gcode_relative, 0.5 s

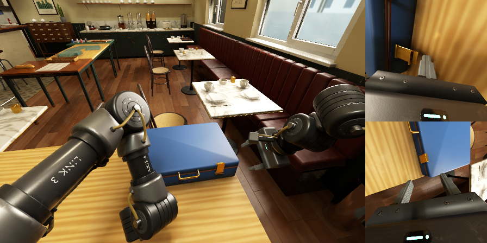R 516 -197 225, 40 30 -86, 86 20 47, 70. L 425 127 36, 58 -3 -81, -80 -19 -57, 0. Base. Head 4 36. Camera 137 6 637, 81 6 -59, 7 -100 0

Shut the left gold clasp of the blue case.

T2 G91 G1 X9.4 Y1.2 Z0.4 A-0.2 B-0.4 C0.0 S0.0
